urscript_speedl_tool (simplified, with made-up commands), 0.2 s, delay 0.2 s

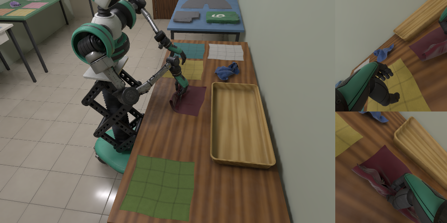R 39 855 1165, -35 93 6, 92 36 -14, 0, tips 16 42 123, 22 55 126, 4 52 124, -13 50 123, -28 51 109. L 46 802 1431, 9 100 -1, -99 9 15, 50, tips 15 -14 124, 21 -79 125, 4 -79 125, -12 -80 122, -28 -82 109. Base. Camera 1680, -2 66 75, 100 3 0

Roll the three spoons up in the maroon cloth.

right: speedl(in_tool([0.000, -0.007, 0.000, 0.53, -0.02, 0.02]), a=5)
right: rq_move(255)
right: set_thumb([0.002, 0.011, -0.010])
right: set_index([0.000, -0.006, -0.004])
right: set_middle([-0.002, -0.008, -0.006])
right: set_ring([-0.002, -0.007, -0.002])
right: set_little([0.000, 0.000, 0.000])
left: speedl(in_tool([0.000, 0.000, 0.000, 0.00, 0.00, 0.00]), a=5)
left: rq_move(121)
left: set_thumb([0.000, 0.000, 0.000])
left: set_index([0.000, 0.000, 0.000])
left: set_middle([0.000, 0.000, 0.000])
left: set_ring([0.000, 0.000, 0.000])
left: set_little([0.000, 0.000, 0.000])
set_base([0.000, 0.000, 0.00])
